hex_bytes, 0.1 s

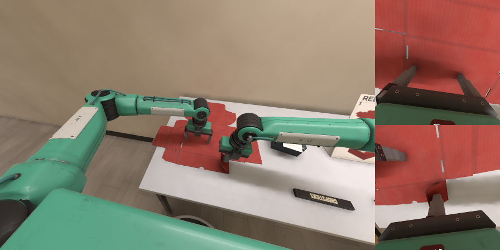R 169 495 274, -11 99 2, 97 12 -20, 0. L 55 537 416, 0 100 0, 98 0 -21, 108. Base. Camera 552, 0 72 70, 100 0 0

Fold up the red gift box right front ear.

8027CF88E850804801FFF800800800800800800051800800800
